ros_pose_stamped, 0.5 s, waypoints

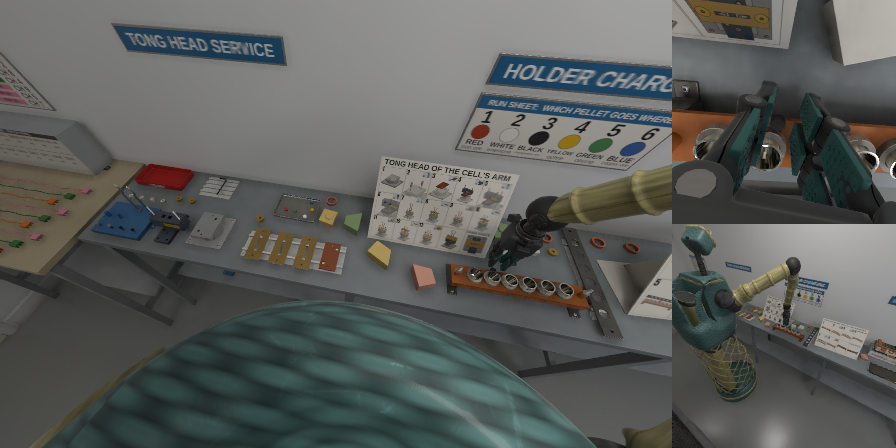R 597 -401 936, -2 -2 -100, -17 -99 2, 24. Base. Camera 121 16 1637, 57 14 -81, 23 -97 0
pose: {position: {x: 0.5969, y: -0.4014, z: 0.9360}, orientation: {x: 0.996, y: -0.083, z: -0.007, w: 0.009}}
gripper: {position: 0.0235}
base: {forward: 0.0000, left: 0.0000, turn_left: 0.000}

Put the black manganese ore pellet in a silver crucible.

pose: {position: {x: 0.5965, y: -0.4009, z: 0.9155}, orientation: {x: 0.996, y: -0.083, z: -0.007, w: 0.009}}
base: {forward: -0.0001, left: 0.0000, turn_left: 0.000}
